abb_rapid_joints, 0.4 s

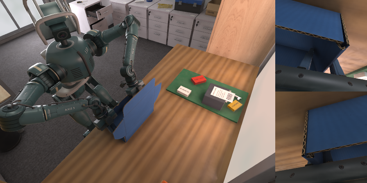R joints 117 47 -123 118 69 -64 84, 497 -211 845, 49 -6 -87, 12 99 1, 9. L joints 122 14 -127 101 86 -47 81, 530 21 866, 49 -12 -86, 15 99 -5, 40. Torso joints 257. Base. Camera 840 -462 1587, -39 55 -74, 85 52 -6
T_ROB_R: MoveAbsJ [116.5,47.5,-123.2,118.4,68.5,-63.7,83.8], vmax, fine, tool0;
T_ROB_R: g_MoveTo 9.3;
T_ROB_L: MoveAbsJ [122.1,13.8,-126.6,100.5,85.7,-47.2,81.4], vmax, fine, tool0;
T_ROB_L: g_MoveTo 39.9;
Set_torso [257.1];
Set_base [0.0,0.0,0.0];

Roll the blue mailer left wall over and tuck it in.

T_ROB_R: MoveAbsJ [115.7,47.8,-123.6,118.3,67.4,-62.6,84.1], vmax, fine, tool0;
T_ROB_R: g_MoveTo 7.4;
T_ROB_L: MoveAbsJ [121.9,12.6,-127.7,100.6,84.3,-48.8,82.7], vmax, fine, tool0;
T_ROB_L: g_MoveTo 13.4;
Set_base [0.0,-0.1,0.0];
